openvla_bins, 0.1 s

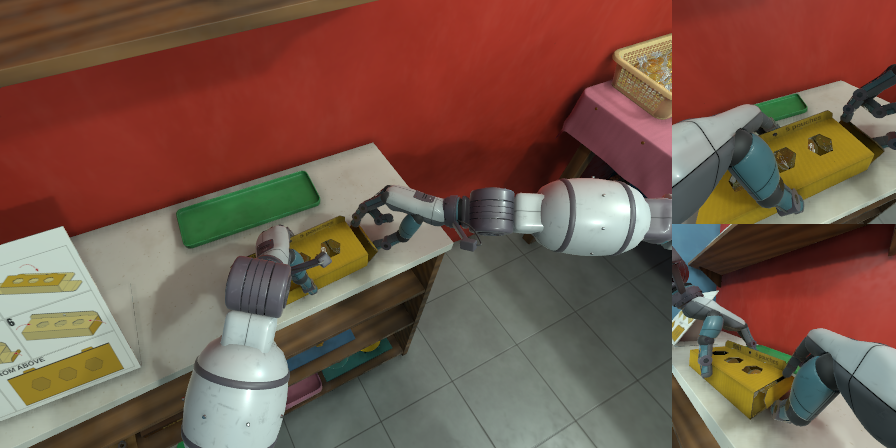R 70 17 888, -64 53 56, -67 -74 -6, 27, tips 21 25 153, 22 91 155, 9 54 93. L -76 84 855, 31 40 86, 43 74 -51, 102, tips 21 0 153, 30 -129 154, 6 -116 155. Base. Camera 782, -1 -59 -81

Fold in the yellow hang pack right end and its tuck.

128 128 128 128 127 127 52 129 128 128 128 128 128 128 128 128 128 128 128 128 128 128 186 128 128 128 128 128 128 128 128 128 128 128 128
